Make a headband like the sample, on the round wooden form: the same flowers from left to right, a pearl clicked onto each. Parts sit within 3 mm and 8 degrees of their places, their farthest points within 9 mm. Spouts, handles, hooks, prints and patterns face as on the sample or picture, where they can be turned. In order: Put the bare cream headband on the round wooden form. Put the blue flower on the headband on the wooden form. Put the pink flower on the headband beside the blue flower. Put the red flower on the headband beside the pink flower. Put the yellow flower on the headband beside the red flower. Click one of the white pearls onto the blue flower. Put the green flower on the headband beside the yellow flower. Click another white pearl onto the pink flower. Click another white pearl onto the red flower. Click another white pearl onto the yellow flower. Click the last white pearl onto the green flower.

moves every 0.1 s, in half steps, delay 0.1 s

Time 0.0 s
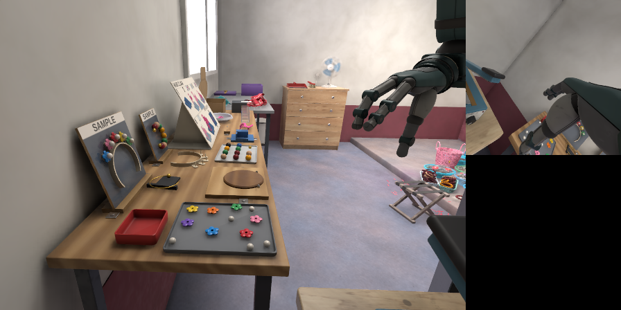C519 R561528345458588476420452464096t515488623i521606624m504606625e577412358

hold
B504500500
B515500500
B529500500
B543500500
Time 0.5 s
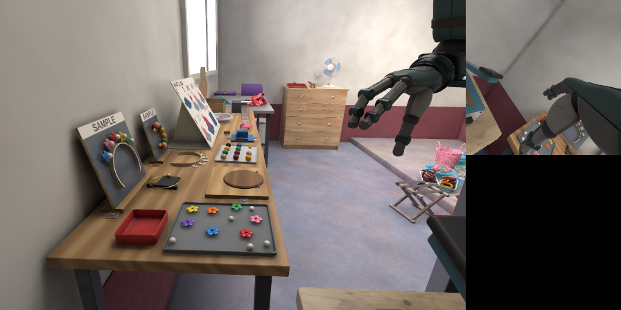C519 R558527345458588476420452464096t515488623i521606624m504606625e575412358

B553500499
B560500499
B561500499
B559500500
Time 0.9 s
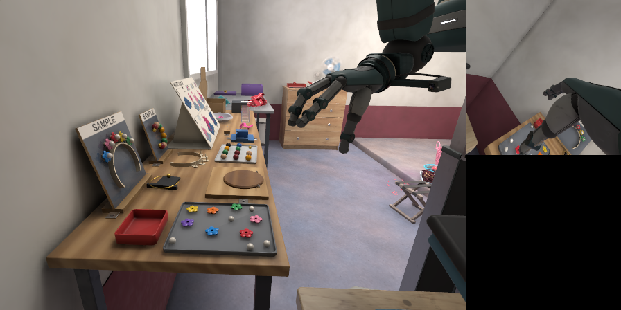C519 R535528349458588476420452464096t515488623i521606624m504606625e554412362

B553500500
B544500500
B531500500
B516500500
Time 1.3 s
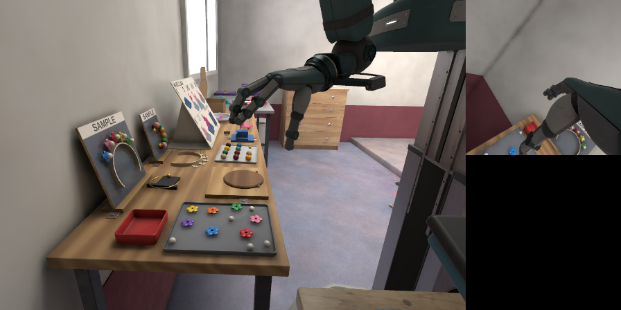C519 R514528353459588476420452464096t515488623i521606624m504606625e532412365

hold
hold
hold
hold
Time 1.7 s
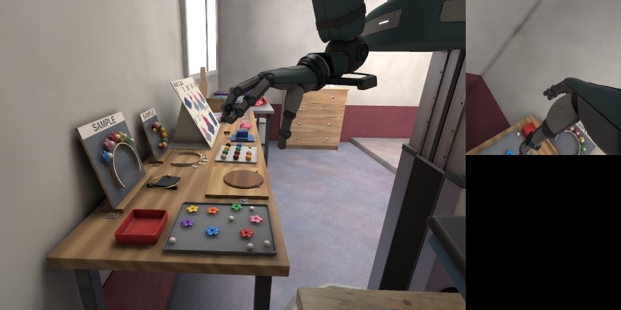C519 R512528353458588476420452464096t515488623i521606624m504606625e528412366

hold
hold
hold
Rm500498500
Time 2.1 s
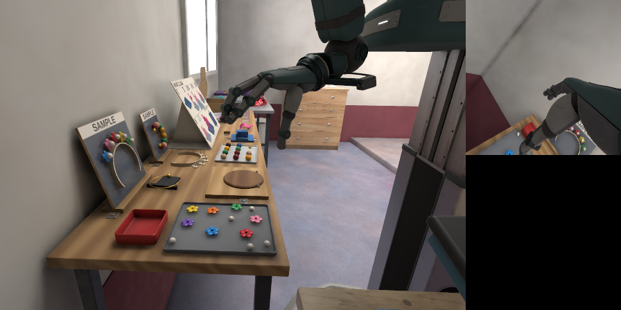C519 R512528353458588476420452464096t515488623i521606624m504606625e528412366

Ri498500500m500481499
Ri496500500m500456485
Ri495500500m501444462
Rm502457456
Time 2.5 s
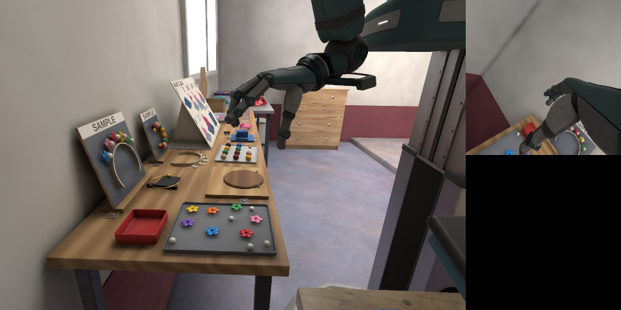C519 R512528353458588476420452464086t515488623i519605624m504574618e528412366

Ri498500500m502481467
Rm501495486
Rm501499493
Rt500501500i499499500m500500495
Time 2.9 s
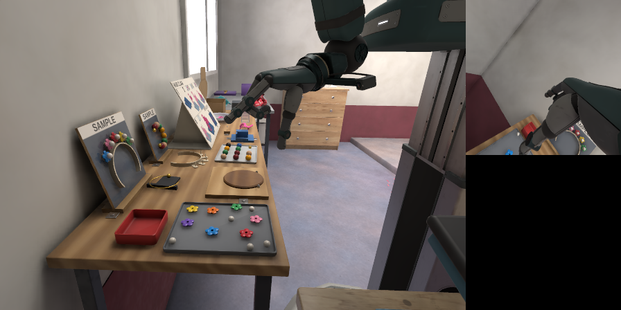C519 R512528353458588476420452464071t515488623i516605624m506544579e528412366

R497504512499504503500t500511501i499489501
R491508530498510505500t500514501
R480514554500516500500t500514499i500485496
R469520574506524489500t500512493i500487489
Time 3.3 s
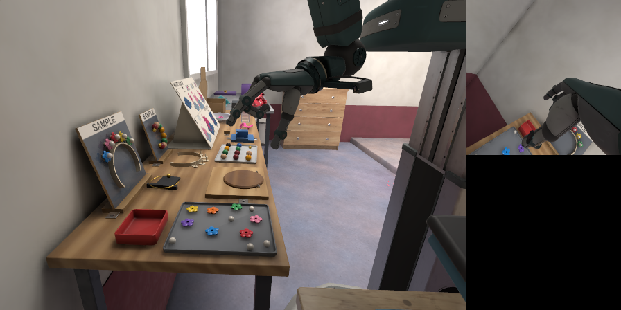C519 R511529357456587477419450468055t515499624i515595625m506544574e526415368

R464524588507528482500t500513486i501486483
R464522592508528479500t500511485i501489487
R465522589508526479500t501511488i502490493
R466522587508524477500t501512494i501490498
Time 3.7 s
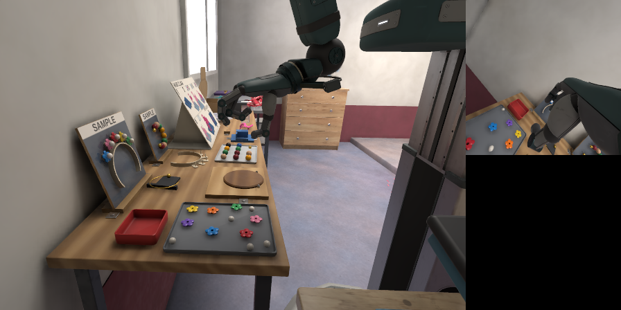C519 R504534375464593489409463482030t516515610i516577609m506544574e522412382

R465520585507524475500t502515498i502488500
R466520587506522473500t501511499i501489500
R466520587506522473500t501506500i501495500
R464520588505520472500i500497500
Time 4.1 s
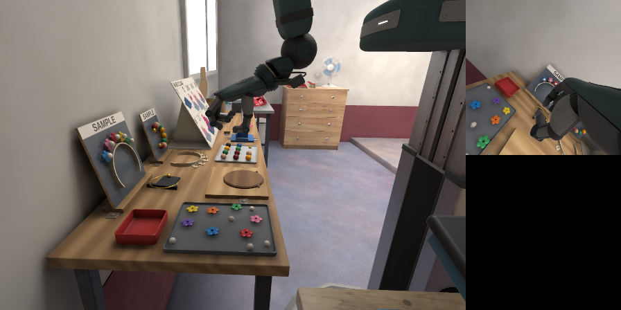C519 R497539393480598498402480497009t517529607i518564608m506544574e523406396

R464522592505520472500t500498500i500499499
R462522597503520472500t499496499i500496499m500500498
R461524600502518475500t500501500i500499500m500500501
R461526602501518478500t500501500i500499500m500500501
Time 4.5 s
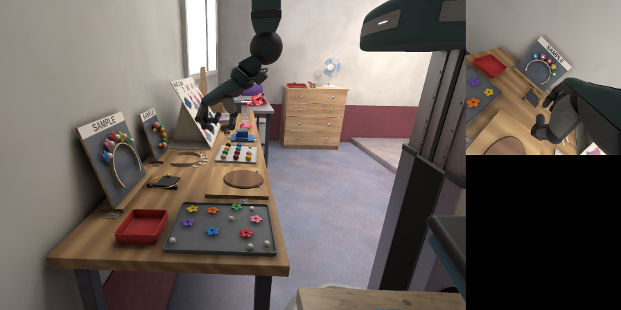C519 R490544412500600502401500511009t517528606i518561607m506544573e525403409

R462526604501518482500t500503499i500498499m500500498
R462526604499518487500t500500499i500499499m500500501
R466528602499518494500t500502499i500498499m500500498
R467530599501518497500t501502501i500501501m500500502
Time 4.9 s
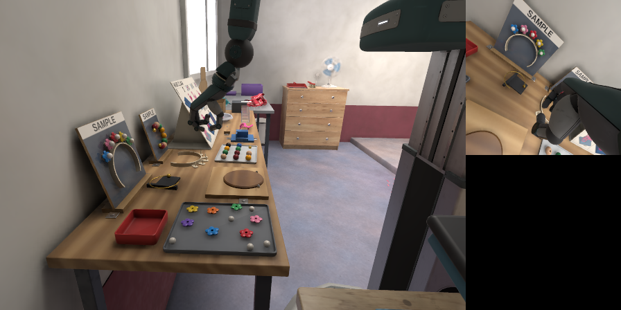C519 R482550433512599500404512524006t517530606i518560607m506543573e525408422

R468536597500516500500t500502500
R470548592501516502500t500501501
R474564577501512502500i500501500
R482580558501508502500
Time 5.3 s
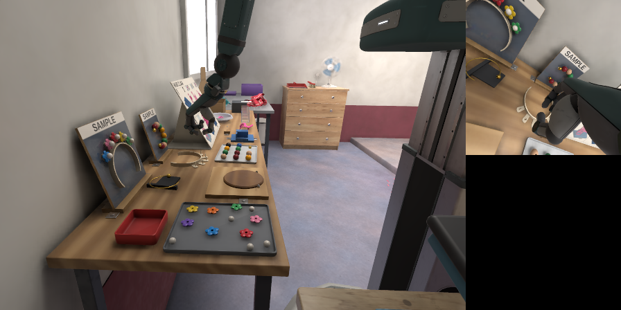C519 R475559452513599498407513535005t518532606i518561608m506543574e524418433

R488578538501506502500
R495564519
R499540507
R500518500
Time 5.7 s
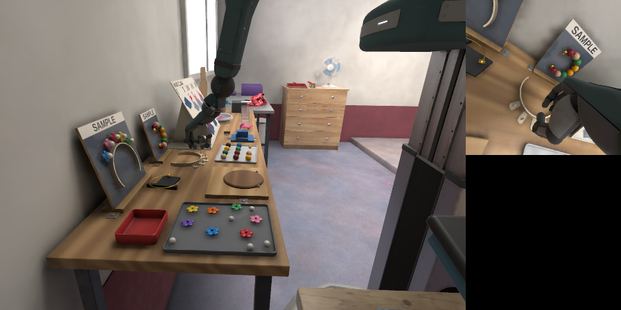C519 R473573459513599498409513539005t518532607i518562608m506543574e522434438

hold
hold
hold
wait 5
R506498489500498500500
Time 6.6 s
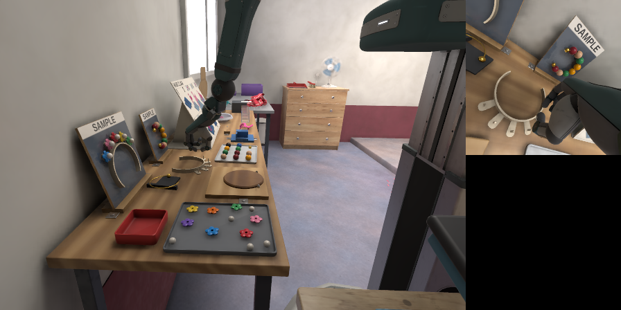C519 R473575459512599499409512539005t518532607i518562608m506543574e522436438

R510498474500496500500
R514498457500492500500
R517498449500492500500
R514498452500492500500
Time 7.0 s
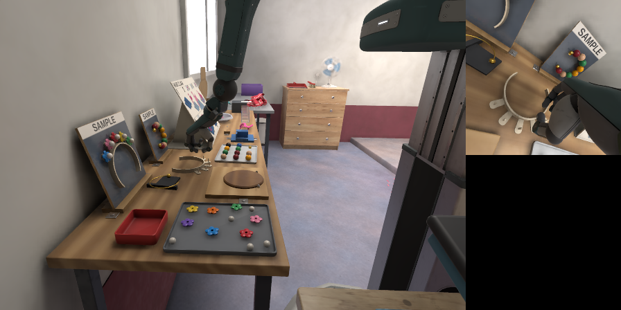C519 R475574454512599499407512536005t518532607i518562608m506543574e521435436

R511498465500494500500
R506500480
hold
hold
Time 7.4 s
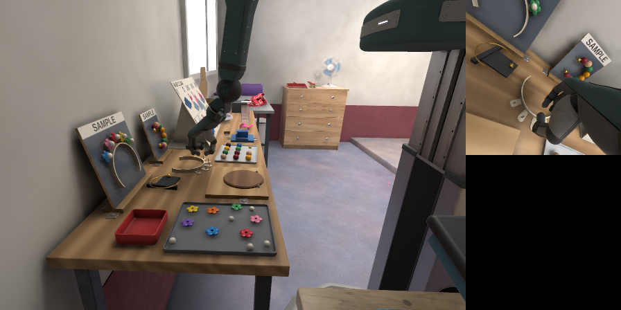C519 R477574446512599500406512532005t518532607i518562608m506543574e520433433

hold
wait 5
R501514502496506502500
R502530504494512502500
R502538504494510501500
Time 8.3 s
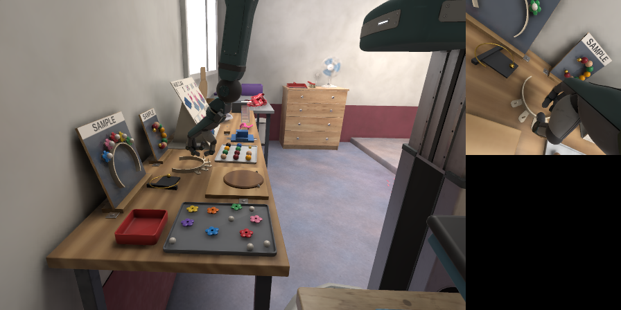C519 R477575446512599498406512533005t518532607i518562608m506543574e520434433

R501534502
R501526502500502500500
R500516500
R500508500
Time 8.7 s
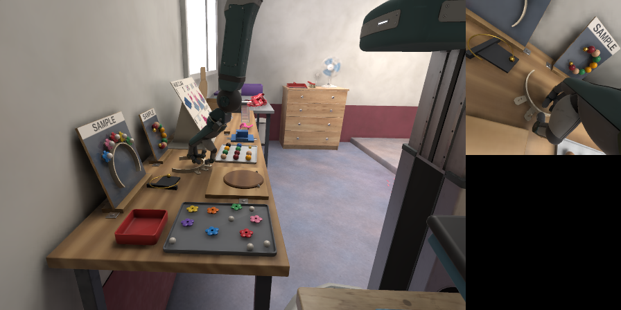C519 R477582447512599495408513537005t518532607i518562608m506543574e519441434

hold
hold
hold
Rt500505500i500495500
hold
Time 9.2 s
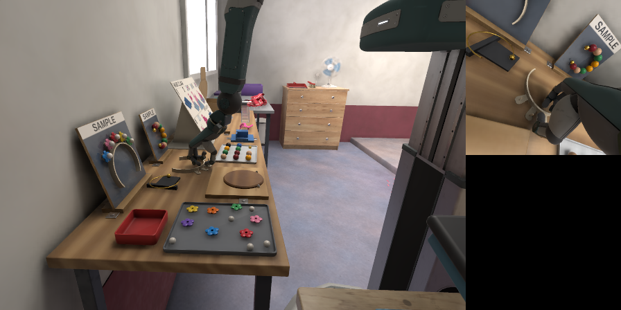C519 R477583447511599495408512538005t518532607i518562608m506543574e519442434

Ri500495500
Ri501495500
Ri501495500
Rt500496500i501495500
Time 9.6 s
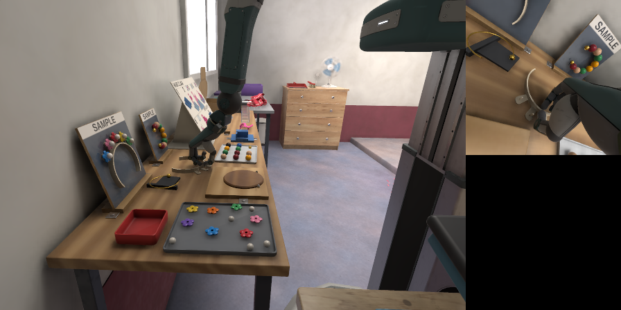C519 R477583447511599495408512538000t518537607i519556608m506543574e519442434

Rt500499499i500498499
Rt500501498i500498498m500500497
Rt500504498i500498498
Rm500500497
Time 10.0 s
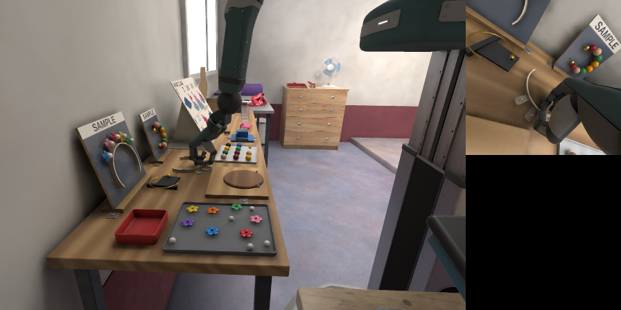C519 R477583447511599495408512538000t518536606i519552607m506544573e519442434

Rm500500497
Rm500500497
Rt500501500i500499500m500500497
R500500500498502501500
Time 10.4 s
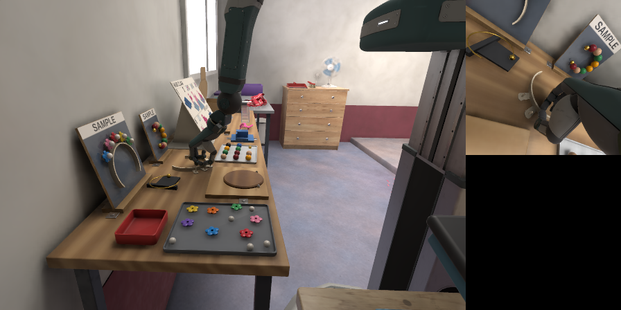C519 R477583447511599495408512538000t517537606i519552607m506544569e519442434

R499500498496508502500
R498500496493514503500
R498502494489520505500t500502500i500498499
R498502494490520507500
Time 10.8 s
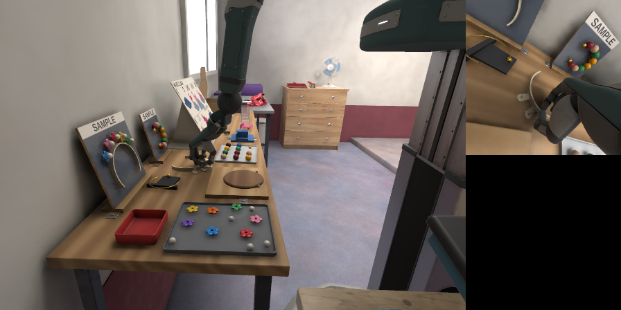C519 R477583446509599491411512544000t517537606i519552608m506544568e519442434

R498500496492516506500
R499500498494510502500
hold
hold
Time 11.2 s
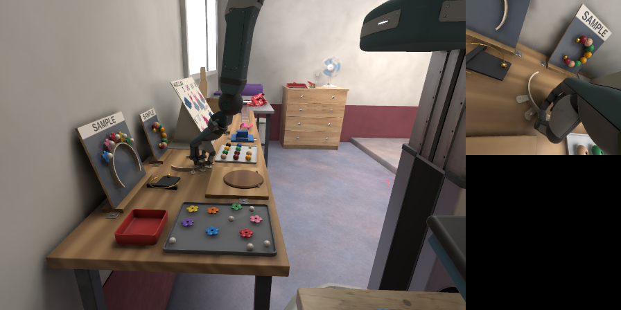C519 R476583445505599485415512552000t517537606i519552608m506544568e519442433

R500490500
R500478500
R500464500501496497500
R497458499504488494500
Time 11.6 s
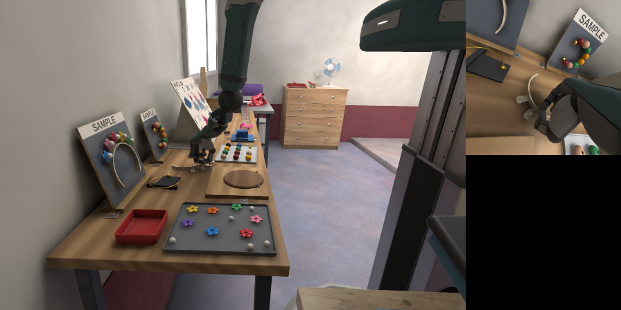C519 R476580445505599485415513552000t517538606i519552607m506544568e519440433

R497456497510474487500
R497456497514462481500
R496454495515448474500
R495456493517434469500
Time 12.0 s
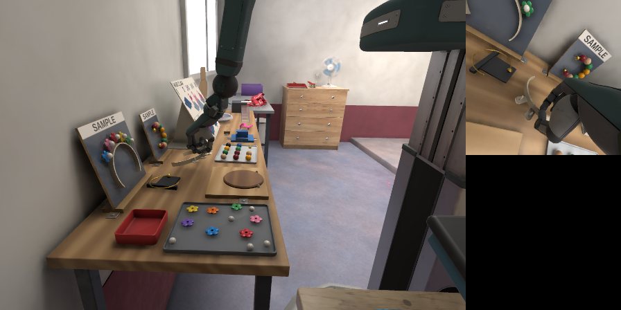C519 R476571445518598495408519534000t517538606i519552607m506544568e520431432

R498458490517422464500
R502460484516412462500
R509464476513406464500
R517472469509404466500t501503499i501497499
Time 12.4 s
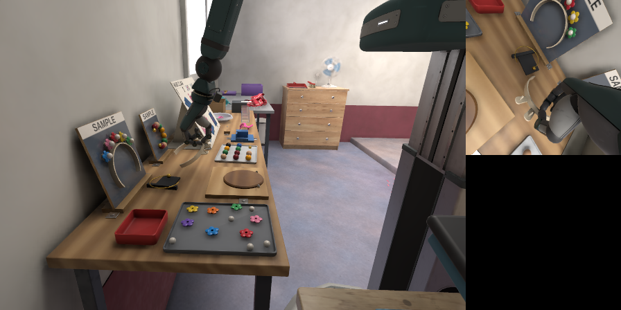C519 R477562444537590524411541482000t517538606i519552607m506544568e520424428

R525484463505404467500m500500499
R526492460502402469500
R529498461498400470500
R532500462494400470500
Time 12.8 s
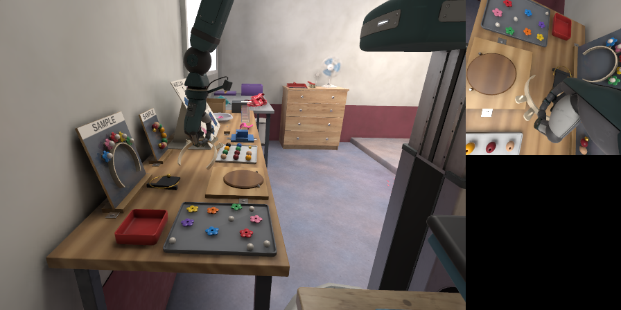C519 R482558437529581552455559433000t518538607i520551608m506544567e519421422

R533500461490402472500i500497498
R532502464485404471500
R531504467482406473500
R531508471477408473500
